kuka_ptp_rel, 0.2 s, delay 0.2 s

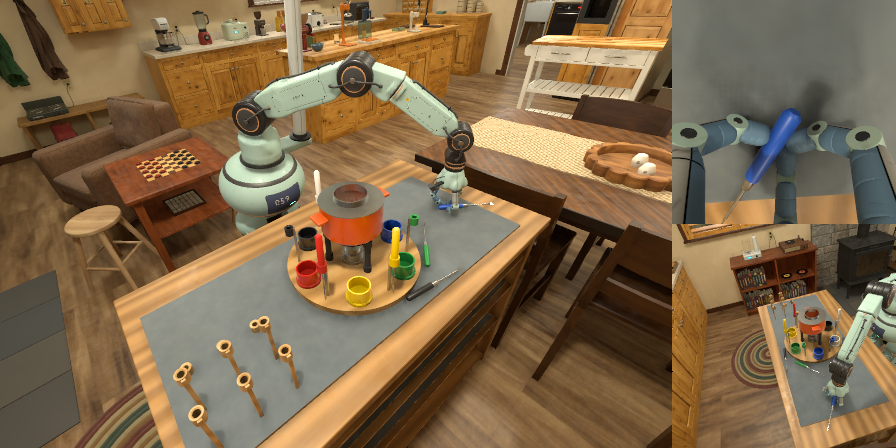R joints -33 59 61 -5 54 -106, 526 361 9, 0 0 -100, -79 62 0, 11, tips 0 -22 133, 9 6 131, -6 6 132. Torso joints 284. Base. Camera 973 -476 639, -62 49 -61, 65 75 -6

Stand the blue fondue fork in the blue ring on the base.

PTP_REL {A1 -0.74, A2 -1.54, A3 -1.81, A4 -2.99, A5 5.81, A6 -0.17}
GRIP(0.0)
SET_middle({middle_x 1.0, middle_y -1.5, middle_z -0.5})
